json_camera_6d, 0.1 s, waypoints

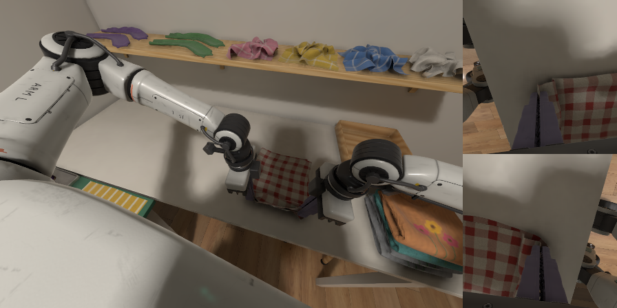R 215 172 461, -10 61 78, -29 73 -61, 3. L 59 133 495, 22 68 70, 29 -73 62, 2. Base. Head 24 49. Camera 1280, 0 -65 -76
{"right": {"position": [0.215, 0.172, 0.461], "rotation": [0.951, 0.289, -0.107, -0.292, 0.734, -0.613], "gripper": 0.003}, "left": {"position": [0.059, 0.133, 0.495], "rotation": [-0.931, -0.068, 0.359, 0.293, -0.727, 0.621], "gripper": 0.002}, "base": [0.000, 0.000, 0.000], "head": [0.418, 0.860]}

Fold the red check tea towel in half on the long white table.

{"right": {"position": [0.225, 0.133, 0.461], "rotation": [0.947, 0.313, -0.077, -0.287, 0.709, -0.644], "gripper": 0.000}, "left": {"position": [0.069, 0.095, 0.494], "rotation": [-0.940, -0.094, 0.328, 0.296, -0.701, 0.649], "gripper": 0.000}, "base": [0.000, 0.000, 0.000], "head": [0.415, 0.860]}
